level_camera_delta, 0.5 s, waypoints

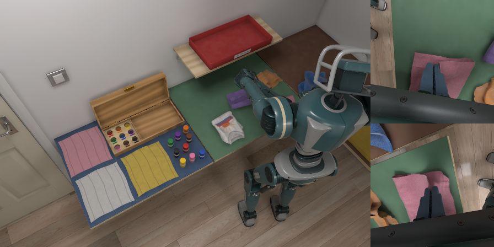R 735 1526 1118, -13 96 26, 41 29 -86, 2. L 533 1530 1027, -17 96 24, -39 -28 87, 2. Base. Camera 1570, 2 84 54, 100 -2 0

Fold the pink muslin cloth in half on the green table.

R505511490503500501498 L504511489506501497498 B500500500
